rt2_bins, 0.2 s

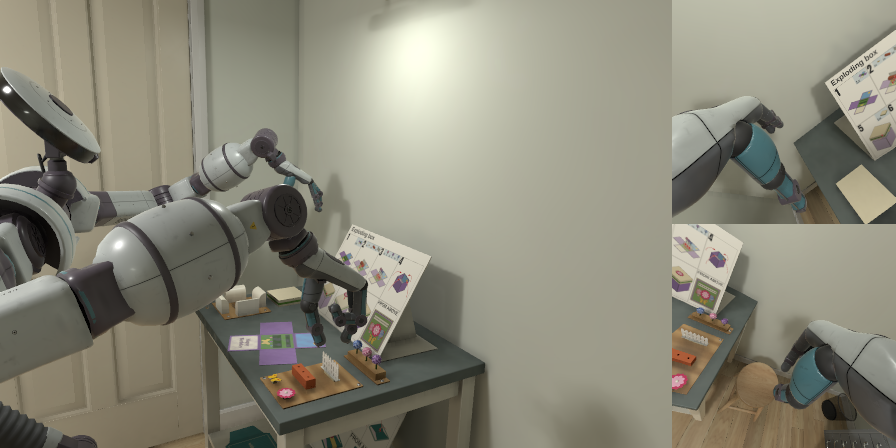R 636 -505 1036, -1 2 -100, 100 -3 -1, 13, tips 21 34 153, 23 82 155, 9 54 93. L 834 370 1098, 0 0 -100, -100 0 0, 119, tips 22 14 152, 30 -130 154, 6 -130 154. Base. Camera 351 -1244 1400, 35 91 -21, 93 -36 2

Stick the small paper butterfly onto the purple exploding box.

0 128 137 118 129 129 127 226 128 128 128 128 128 128 128 128 128 128 128 128 128 128 128 0 128 128 128 128 128 128 128 128 128 128 128 128
